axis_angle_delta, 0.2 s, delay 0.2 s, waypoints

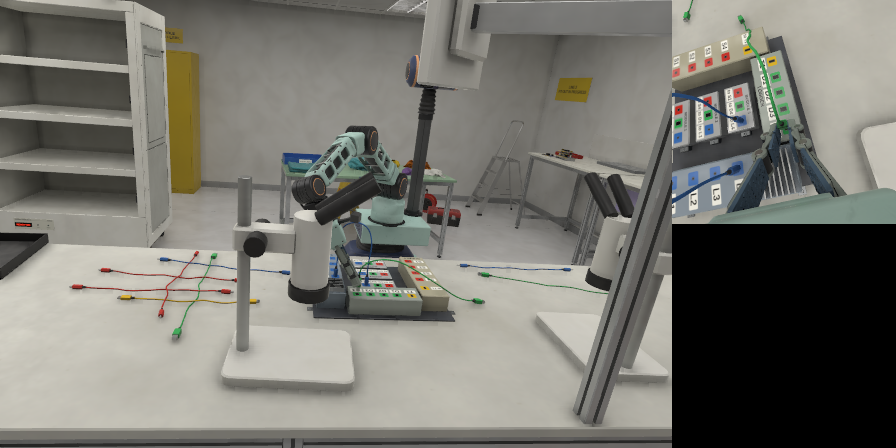R 572 -202 105, -1 50 -87, 100 0 -1, 15. Base. Camera 1641 -389 606, -95 11 -31, 9 99 8

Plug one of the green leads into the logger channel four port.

position: 0.2 0.0 -0.2; rotation: -0.11 0.99 -0.03 0.1; gripper: 0.0
base: 0.0 0.0 0.0
